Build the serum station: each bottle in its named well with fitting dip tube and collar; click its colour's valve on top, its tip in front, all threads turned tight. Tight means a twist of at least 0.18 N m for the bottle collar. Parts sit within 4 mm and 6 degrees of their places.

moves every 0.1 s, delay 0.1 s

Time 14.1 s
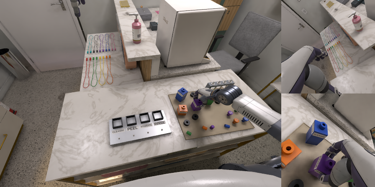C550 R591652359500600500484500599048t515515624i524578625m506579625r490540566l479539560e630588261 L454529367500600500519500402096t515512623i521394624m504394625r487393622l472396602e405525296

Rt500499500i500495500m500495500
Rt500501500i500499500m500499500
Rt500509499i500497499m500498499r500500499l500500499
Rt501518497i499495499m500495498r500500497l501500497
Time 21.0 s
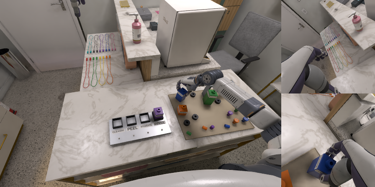C550 R570648377500600500443500582044t515516624i524575626m506575626r490540566l478539559e617595283 L454529367500600500519500402096t515512623i521394624m504394625r487393622l472396602e405525296

Rt500507499i500497499m500497499
Rt501515498i499495499m500494498r500500497l501500498
Rt502523495i499492498m500492497
R500497500t502521496r500500497l501501497
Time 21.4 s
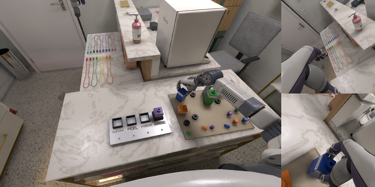C550 R570648377500600500443500582042t515517624i524574625m506574625r490540565l478539559e617595283 L454529367500600500519500402096t515512623i521394624m504394625r487393622l472396602e405525296

R500485500500499500500t501521496i499489498m500489497r500500497
R498471500500497500500t501520496l501500498
R491462496500491500500r500500497l500500498
R481463491500485500500
